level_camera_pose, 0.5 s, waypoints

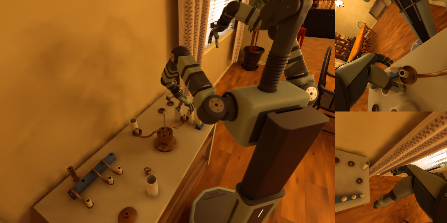R 268 311 1086, 0 100 0, -25 0 97, 81, tips 13 -11 103, 20 89 104, 5 90 105, -9 34 55. L 99 686 920, -2 100 -1, -97 -2 26, 66, tips 12 1 105, 20 -78 105, 5 -78 106, -8 -35 49. Base. Camera 1642, -1 60 80, 100 2 0
R567578522500600500475500597081t500500500i500500500m500500500r500500500 L525672480498600499403498526066t500500500i500500500m500500500r500500500 B500500500

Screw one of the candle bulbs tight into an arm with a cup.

Rr500500501 L534663500499600498423498436069t500501500i500499500m500498500r500501505
